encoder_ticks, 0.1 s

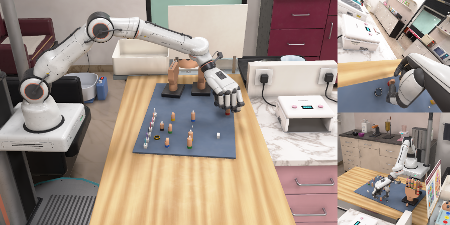R joints -15 46 67 -65 62 69, 843 77 28, 9 -8 -99, 70 -71 11, 17, tips 24 39 154, 24 94 157, 9 62 105, -14 57 93, -30 56 85. Torso joints 411. Base. Camera 714 -1308 823, -8 86 -50, 100 8 -2
1877,2573,2811,1308,2752,2839,17,24,39,154,24,94,157,9,62,105,-14,57,93,-30,56,85,411,0,0,2048

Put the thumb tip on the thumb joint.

1877,2573,2811,1308,2752,2839,10,25,44,154,25,88,156,9,62,106,-14,57,93,-30,56,85,411,0,0,2048
